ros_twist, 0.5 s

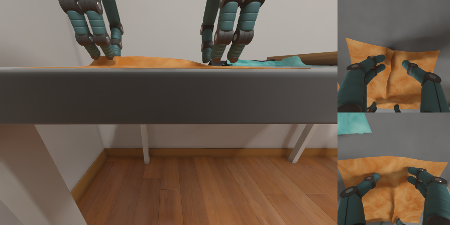R 384 -75 22, -1 0 -100, -100 -1 1, 60, tips 0 -39 145, 12 39 147, -12 38 147. L 402 106 28, 1 0 -100, 100 1 1, 36, tips 0 27 146, 12 -26 146, -12 -26 147. Base. Head 0 23. Camera 176 0 3, 92 0 -39, 0 -100 0

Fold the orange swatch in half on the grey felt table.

right_twist: {linear: {x: -0.001, y: 0.002, z: -0.006}, angular: {x: 0.00, y: 0.00, z: 0.00}}
right_gripper: {position: 0.060}
right_thumb: {thumb_x: 0.000, thumb_y: 0.000, thumb_z: 0.000}
right_index: {index_x: 0.000, index_y: 0.000, index_z: 0.000}
right_middle: {middle_x: 0.000, middle_y: 0.000, middle_z: 0.000}
left_twist: {linear: {x: 0.000, y: 0.000, z: -0.016}, angular: {x: 0.00, y: 0.00, z: 0.00}}
left_gripper: {position: 0.036}
left_thumb: {thumb_x: 0.000, thumb_y: 0.000, thumb_z: 0.000}
left_index: {index_x: 0.000, index_y: 0.000, index_z: 0.000}
left_middle: {middle_x: 0.000, middle_y: 0.000, middle_z: 0.000}
cmd_vel: {linear: {x: 0.000, y: 0.000}, angular: {z: 0.000}}
head: {pan: 0.00, tilt: 0.00}
